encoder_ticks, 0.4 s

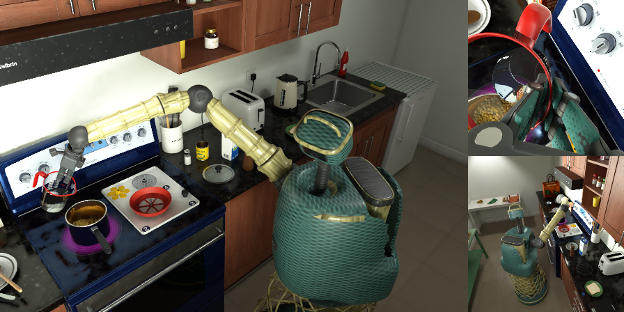R joints 135 26 30 69 -59 -55 37, 1000 -366 231, 45 -16 -88, -25 -97 5, 9. Torso joints 563. Base. Camera 586 1014 1224, -17 -81 -57, -98 19 2
3582,2343,2384,2835,1381,1420,2471,9,563,0,0,2048

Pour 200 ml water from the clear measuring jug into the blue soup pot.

3650,2297,2260,2995,1187,1630,2714,0,563,0,0,2048
